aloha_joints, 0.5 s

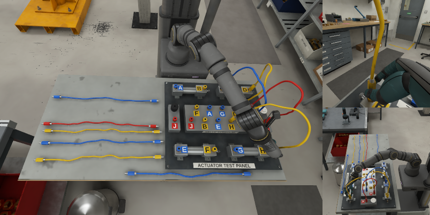R joints -8 55 24 50 23 36 -1, 639 332 910, -17 64 -75, 96 27 2, 5, tips 15 28 105, 14 53 105, 6 38 52. Torso joints 429. Base. Camera 754 -136 1482, -44 5 -89, 0 100 5
[-0.133, 0.962, 0.426, 0.877, 0.408, 0.630, -0.025, 0.06, 0.015, 0.028, 0.105, 0.014, 0.053, 0.105, 0.006, 0.038, 0.052, 0.429, 0.000, 0.000, 0.000]

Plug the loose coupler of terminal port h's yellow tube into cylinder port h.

[-0.283, 0.970, 0.238, 0.664, 0.241, 0.815, 0.144, 0.12, 0.014, 0.023, 0.105, 0.014, 0.055, 0.105, 0.006, 0.037, 0.056, 0.429, 0.000, 0.000, 0.000]
